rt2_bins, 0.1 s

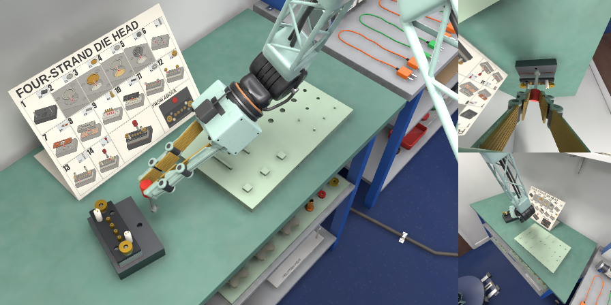R 818 47 163, 26 79 -55, -92 38 10, 26. Camera 294 377 1041, 42 -44 -79, -72 -69 0

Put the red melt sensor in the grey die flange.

0 129 134 124 127 124 129 255
